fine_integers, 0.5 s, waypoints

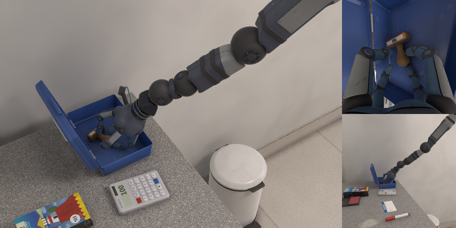R 421 -409 37, 45 -47 -76, -30 72 -63, 49, tips 0 -32 146, 32 0 146, 0 34 146, -32 0 147. Base. Camera 924 397 1100, -48 -50 -72, -72 69 0
42134,-40903,3746,-6337,25792,-8569,4946,0,-3158,14623,3172,22,14634,12,3388,14598,-3167,-37,14655,0,0,0

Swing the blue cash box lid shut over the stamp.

43037,-40291,11600,-4621,25415,-7830,8583,0,-5028,14630,5023,23,14643,6,5459,14636,-5021,-37,14664,0,8,-1
